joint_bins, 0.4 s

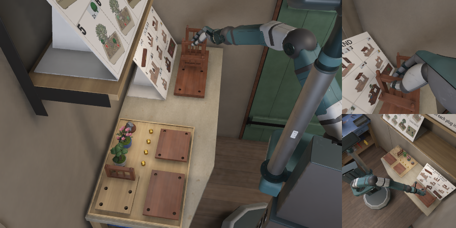R joints -53 46 78 1 57, 492 643 1070, -13 67 -73, 98 20 1, 10, tips 15 32 125, 21 56 126, 4 58 125. Torso joints 684. Base. Camera -675 302 2010, 59 23 -77, 36 -93 0

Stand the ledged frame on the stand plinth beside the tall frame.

128 132 127 125 128 0 128 128 128 128 128 128 128 129 128 128 128 128 128
